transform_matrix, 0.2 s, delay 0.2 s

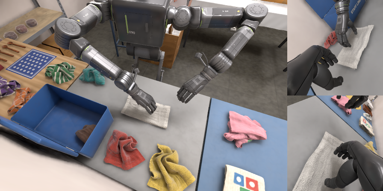R 425 130 836, 0 1 -100, 15 99 1, 72, tips 15 3 124, 21 90 125, 4 90 125, -13 91 122, -28 92 108. L 364 320 924, 13 -13 -98, -70 69 -18, 40, tips 15 -20 124, 21 -74 125, 4 -74 125, -13 -75 122, -28 -77 109. Base. Camera 788 211 1514, -53 -14 -84, -24 97 0
right matrix: -0.989 0.146 0.005 0.425 0.146 0.989 0.008 0.130 -0.004 0.009 -1.000 0.836; gripper: 0.072; thumb: 0.015 0.003 0.124; index: 0.021 0.090 0.125; middle: 0.004 0.090 0.125; ring: -0.013 0.091 0.122; little: -0.028 0.092 0.108
left matrix: -0.706 -0.697 0.126 0.364 -0.709 0.694 -0.125 0.320 0.000 -0.177 -0.984 0.924; gripper: 0.040; thumb: 0.015 -0.020 0.124; index: 0.021 -0.074 0.125; middle: 0.004 -0.074 0.125; ring: -0.013 -0.075 0.122; little: -0.028 -0.077 0.109
base: 0.000 0.000 0.000

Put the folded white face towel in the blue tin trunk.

right matrix: -0.997 0.077 0.000 0.429 0.077 0.997 0.000 0.137 0.000 0.000 -1.000 0.813; index: 0.021 0.089 0.125; ring: -0.013 0.090 0.122
left matrix: -0.706 -0.697 0.125 0.365 -0.708 0.695 -0.126 0.320 0.001 -0.177 -0.984 0.923; thumb: 0.015 -0.019 0.124; index: 0.021 -0.075 0.125
